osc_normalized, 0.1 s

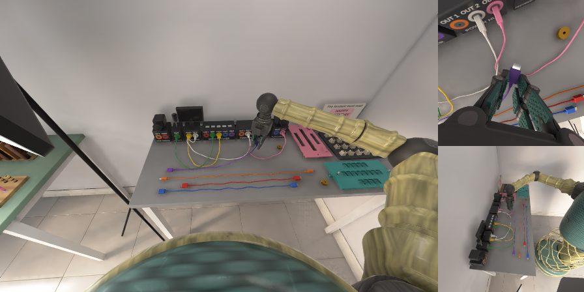R 689 -234 100, 2 -1 -100, -61 -79 0, 19. Base. Camera 132 -5 645, 71 -3 -71, -5 -100 0

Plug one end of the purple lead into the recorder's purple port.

[0.072, -0.082, 0.021, 0.002, -0.001, 0.158, 0.99, 0.000, 0.000, 0.000]
